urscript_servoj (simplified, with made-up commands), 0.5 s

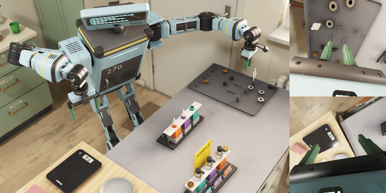R joints 9 125 25 116 122 -80 35, 403 -362 324, 0 0 -100, 0 100 0, 110. L joints 112 76 -83 71 -92 94 10, 468 627 194, 0 0 -100, 27 -96 0, 31. Torso joints 427. Base. Camera 1574 -738 1362, -67 40 -63, 55 83 -6
right: servoj([0.1525, 2.1781, 0.4298, 2.0200, 2.1377, -1.4050, 0.6176])
right: rq_move(0)
left: servoj([1.9611, 1.3295, -1.4545, 1.2323, -1.6025, 1.6438, 0.1766])
left: rq_move(184)
set_torso([0.427])
set_base([0.000, 0.000, 0.0000])

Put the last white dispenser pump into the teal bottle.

right: servoj([0.1548, 2.1777, 0.4298, 2.0202, 2.1383, -1.4066, 0.6177])
left: servoj([1.9325, 1.2464, -1.4634, 0.8367, -1.6251, 1.5910, -0.1443])
set_base([0.000, 0.000, 0.0001])
